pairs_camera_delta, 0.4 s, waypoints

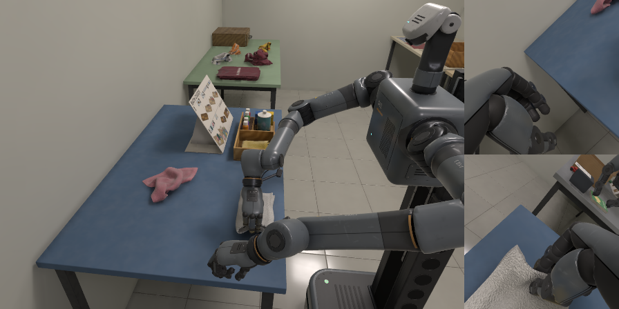R 77 240 1016, 1 86 51, -10 51 -86, 1, tips 16 35 124, 24 52 125, 6 52 126, -14 43 56. L -4 296 772, -10 83 55, 94 25 -21, 25, tips 17 -26 123, 25 -67 124, 6 -68 124, -13 -40 67. Base. Camera 789, -1 -85 -52

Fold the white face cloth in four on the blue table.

R: position x=+3 y=-46 z=+5 rotation rx=-11.5 ry=-0.5 rz=+0.9 grip=-1 thumb thumb_x=+4 thumb_y=+31 thumb_z=-13 index index_x=-1 index_y=-16 index_z=-7 middle middle_x=+0 middle_y=-15 middle_z=-9 ring ring_x=+0 ring_y=+0 ring_z=+0 | L: position x=+0 y=+0 z=+0 thumb thumb_x=+0 thumb_y=+0 thumb_z=+0 index index_x=+0 index_y=-1 index_z=+0 middle middle_x=+0 middle_y=+0 middle_z=+0 ring ring_x=+0 ring_y=+0 ring_z=+0 | base forward=+0 left=+0 turn_left=+0.0
